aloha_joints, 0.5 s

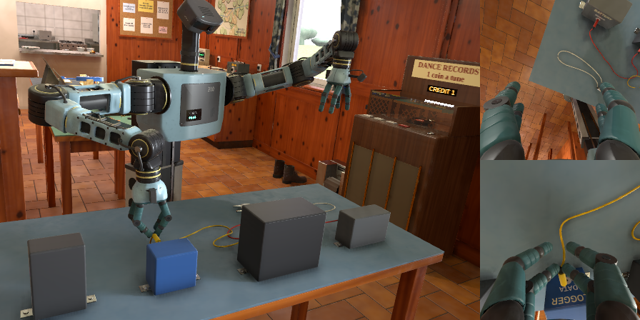R joints 91 100 -103 121 85 -76 -39, 352 -418 81, 6 4 -100, 49 87 6, 19, tips 19 -18 131, 19 17 131, -19 10 130, -19 -8 129. L joints 113 49 -83 83 -77 116 -52, 486 277 359, 0 0 -100, 0 -100 0, 112, tips 19 66 131, 19 -66 131, -19 -66 131, -19 66 131. Torso joints 724. Base. Camera 1073 -1051 571, -56 77 -29, 79 61 9
[1.968, 0.851, -1.447, 1.448, -1.342, 2.016, -0.905, 1.00, 0.019, 0.066, 0.131, 0.019, -0.066, 0.131, -0.019, -0.066, 0.131, -0.019, 0.066, 0.131, 1.594, 1.749, -1.793, 2.119, 1.476, -1.332, -0.681, 0.17, 0.019, -0.018, 0.131, 0.019, 0.017, 0.131, -0.019, 0.010, 0.130, -0.019, -0.008, 0.129, 0.724, 0.000, 0.000, 0.000]

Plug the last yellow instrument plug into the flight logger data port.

[1.969, 0.854, -1.446, 1.453, -1.341, 2.017, -0.902, 1.00, 0.019, 0.066, 0.131, 0.019, -0.066, 0.131, -0.019, -0.066, 0.131, -0.019, 0.066, 0.131, 1.522, 1.631, -1.843, 2.071, 1.371, -1.257, -0.531, 0.17, 0.019, -0.018, 0.131, 0.019, 0.017, 0.131, -0.019, -0.003, 0.124, -0.019, 0.005, 0.123, 0.724, 0.000, 0.000, 0.000]
